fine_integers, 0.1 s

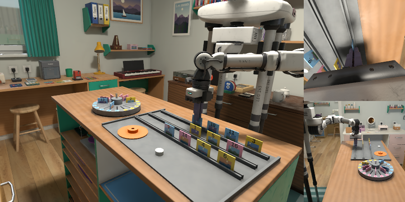R 606 32 53, 0 0 -100, -97 24 0, 2. Base. Camera 1288 346 336, -74 -60 -29, -63 77 2
60562,3169,5327,-19361,24715,-66,234,0,0,0

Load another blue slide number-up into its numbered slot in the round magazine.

60561,3170,5379,-19365,24712,-61,0,-7,6,0
